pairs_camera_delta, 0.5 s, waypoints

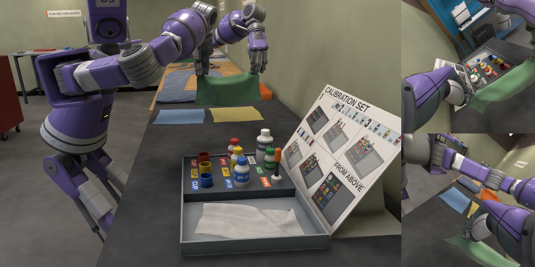R -5 -223 1102, 3 93 36, -5 -35 93, 0, tips 14 38 125, 21 51 126, 1 53 126, -13 47 121. L 197 -232 1110, 3 93 36, -4 -35 93, 0, tips 15 -44 124, 23 -50 126, 7 -51 125, -13 -47 122. Base. Camera 480, -3 -93 -36

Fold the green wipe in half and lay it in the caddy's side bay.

R: position x=+0 y=+0 z=+0 thumb thumb_x=+7 thumb_y=+46 thumb_z=-28 index index_x=-3 index_y=-27 index_z=-15 middle middle_x=+4 middle_y=-15 middle_z=-9 ring ring_x=+0 ring_y=+0 ring_z=+0 | L: position x=+0 y=+0 z=+0 rotation rx=-0.2 ry=-0.6 rz=+0.0 thumb thumb_x=+6 thumb_y=-41 thumb_z=-26 index index_x=-5 index_y=+26 index_z=-14 middle middle_x=-2 middle_y=+12 middle_z=-6 ring ring_x=+0 ring_y=+0 ring_z=+0 | base forward=+18 left=-55 turn_left=-0.1
